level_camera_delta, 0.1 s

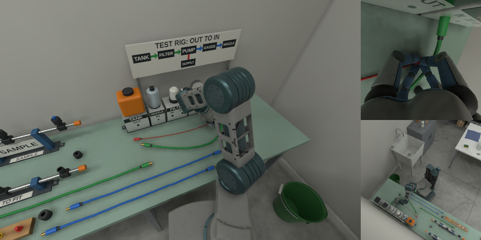R 203 611 573, 56 78 28, 81 -44 -39, 9, tips 0 -18 157, 10 0 153, 0 10 154, -18 0 157. Base. Head -4 47. Camera 635, 0 73 68, 100 0 0

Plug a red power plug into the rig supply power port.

R495500498500500500491t500509496i494500496m500493497r514500492 B500500500
